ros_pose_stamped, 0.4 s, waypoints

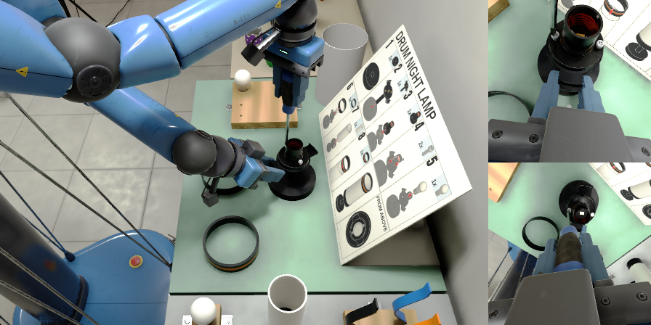R 583 118 1050, 0 0 -100, 78 -63 0, 30. L 550 70 881, 61 36 -71, 51 -86 0, 28. Base. Camera 525 -444 1554, -4 62 -78, 100 1 -5
right_pose: {position: {x: 0.5830, y: 0.1184, z: 1.0503}, orientation: {x: -0.903, y: -0.429, z: 0.000, w: 0.002}}
right_gripper: {position: 0.0298}
left_pose: {position: {x: 0.5498, y: 0.0696, z: 0.8815}, orientation: {x: -0.891, y: -0.241, z: -0.370, w: 0.102}}
left_gripper: {position: 0.0277}
base: {forward: 0.0000, left: 0.0000, turn_left: 0.000}

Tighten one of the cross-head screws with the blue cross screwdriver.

right_pose: {position: {x: 0.5837, y: 0.1179, z: 1.0440}, orientation: {x: -0.999, y: 0.033, z: -0.004, w: -0.003}}
right_gripper: {position: 0.0202}
left_pose: {position: {x: 0.5503, y: 0.0695, z: 0.8813}, orientation: {x: -0.891, y: -0.242, z: -0.370, w: 0.102}}
left_gripper: {position: 0.0000}
base: {forward: -0.0001, left: 0.0001, turn_left: 0.000}
